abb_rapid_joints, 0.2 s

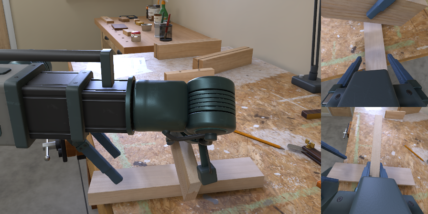R joints 65 48 37 51 -99 -98, 404 -505 993, 64 46 -62, 59 -81 1, 21. L joints -66 39 62 -9 -56 15, 333 -400 946, 34 -46 -82, -81 -59 -1, 80. Torso joints 653. Camera -120 -729 1304, 82 41 -39, 45 -89 0
T_ROB_R: MoveAbsJ [65.5,48.5,37.4,51.0,-98.6,-97.5], vmax, fine, tool0;
T_ROB_R: g_MoveTo 21.3;
T_ROB_L: MoveAbsJ [-66.3,39.2,62.1,-8.8,-56.1,14.7], vmax, fine, tool0;
T_ROB_L: g_MoveTo 80.0;
Set_torso [652.9];

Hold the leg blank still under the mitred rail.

T_ROB_R: MoveAbsJ [65.5,48.5,37.4,51.1,-98.6,-97.5], vmax, fine, tool0;
T_ROB_R: g_MoveTo 0.0;
T_ROB_L: MoveAbsJ [-66.3,39.3,62.2,-8.7,-56.2,14.6], vmax, fine, tool0;
